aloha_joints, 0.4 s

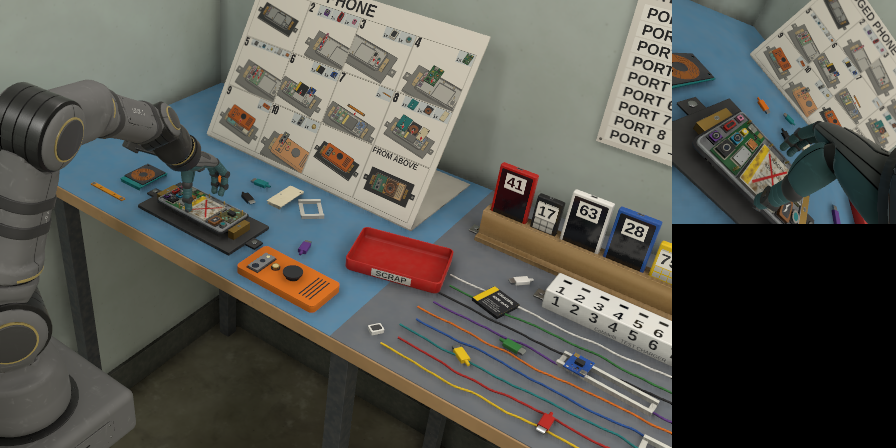R joints 24 13 41 112 -43 27 46, 519 94 53, 1 -3 -100, 100 0 1, 60, tips 13 2 106, 18 73 105, 3 76 105. Torso joints 405. Base. Camera -313 -739 804, 69 45 -56, 58 -81 7
[0.414, 0.228, 0.714, 1.950, -0.744, 0.473, 0.810, 0.74, 0.013, 0.002, 0.106, 0.018, 0.073, 0.105, 0.003, 0.076, 0.105, 0.405, 0.000, 0.000, 0.000]

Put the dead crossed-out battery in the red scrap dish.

[0.414, 0.228, 0.714, 1.950, -0.744, 0.474, 0.810, 0.57, 0.013, 0.011, 0.104, 0.018, 0.064, 0.105, 0.003, 0.067, 0.105, 0.405, 0.000, 0.000, 0.000]
